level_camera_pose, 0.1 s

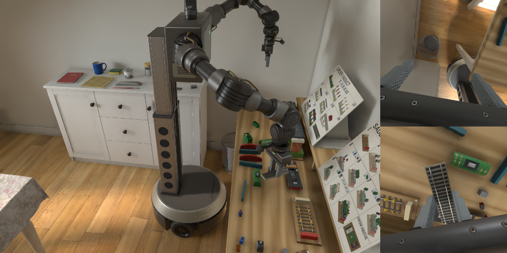R 342 814 887, 0 100 0, -34 0 94, 32. L 501 656 1800, 0 100 0, -19 0 -98, 110. Base. Camera 1716, -2 54 84, 100 3 0
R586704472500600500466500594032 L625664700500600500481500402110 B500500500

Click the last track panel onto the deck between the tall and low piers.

R592700483500600500451500587000
